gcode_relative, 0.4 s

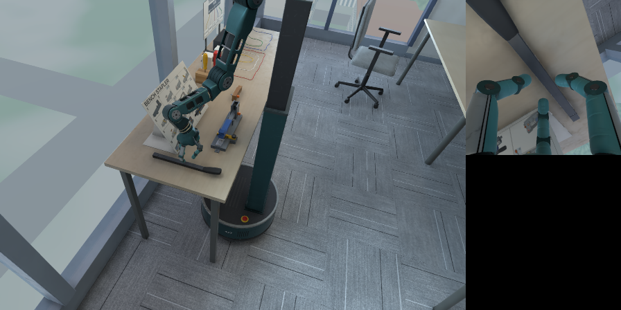R 228 316 63, 6 12 -99, 91 41 11, 43, tips 0 -30 153, 26 15 153, -26 15 153. Base. Camera -157 1139 1024, 14 -68 -72, -96 -27 7

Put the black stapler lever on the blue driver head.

G91 G1 X-12.6 Y-2.7 Z-18.0 A-6.2 B2.7 C3.7 S42.3
